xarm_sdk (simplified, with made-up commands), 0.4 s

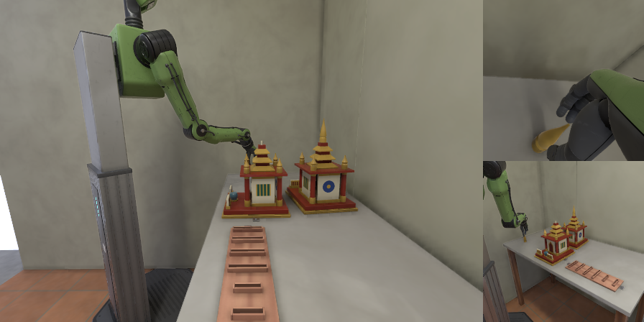R 600 -105 78, 0 0 -100, 99 12 0, 40, tips 15 20 124, 24 74 125, 6 74 125, -10 40 66. Base. Camera -277 -1004 354, 65 74 -19, 75 -66 -3
arm.set_servo_cartesian([599.7, -105.4, 77.6, -179.9, -0.2, 96.8])
arm.set_gripper_position(350)
arm.move_thumb(15.0, 19.6, 124.2)
arm.move_index(23.6, 74.2, 125.2)
arm.move_middle(6.4, 74.1, 125.1)
arm.move_ring(-9.9, 40.3, 65.9)
base.move(0.0, 0.0, 0.0)

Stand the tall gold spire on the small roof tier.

arm.set_servo_cartesian([599.5, -105.3, 39.8, -179.9, -0.2, 96.6])
arm.set_gripper_position(347)
arm.move_thumb(15.2, 19.5, 124.2)
arm.move_index(23.6, 73.7, 125.2)
arm.move_middle(6.1, 74.1, 125.0)
arm.move_ring(-9.9, 40.3, 66.3)
